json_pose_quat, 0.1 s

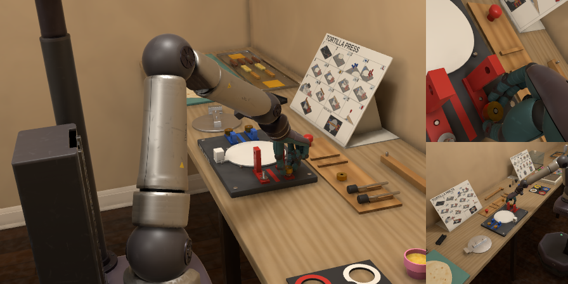R 466 401 46, 0 -1 -100, 83 56 -1, 25, tips 15 27 124, 24 67 126, 6 66 125, -10 40 66, -22 39 59. Base. Camera -12 -822 682, 20 90 -39, 97 -25 -7
{"arm": {"position": [0.466, 0.401, 0.046], "rotation": [0.000, -0.471, -0.882, 0.004], "gripper": 0.025, "thumb": [0.015, 0.027, 0.124], "index": [0.024, 0.067, 0.126], "middle": [0.006, 0.066, 0.125], "ring": [-0.010, 0.040, 0.066], "little": [-0.022, 0.039, 0.059]}, "base": [0.000, 0.000, 0.000]}

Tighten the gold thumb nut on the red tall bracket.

{"arm": {"position": [0.466, 0.401, 0.048], "rotation": [0.004, -0.442, -0.897, 0.000], "gripper": 0.007, "thumb": [0.015, 0.031, 0.124], "index": [0.024, 0.064, 0.125], "middle": [0.006, 0.063, 0.125], "little": [-0.021, 0.039, 0.059]}}
